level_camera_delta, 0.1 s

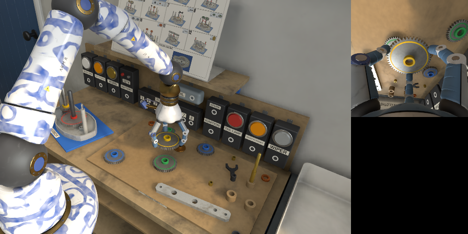R 10 591 765, 1 100 0, 77 -1 64, 87, tips 0 -53 146, 45 26 146, -44 25 146. Base. Camera 685, 4 55 84, 100 -7 0

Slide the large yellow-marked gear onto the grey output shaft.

R454481523500500501485t500519497i474485494m526485494 B500500500
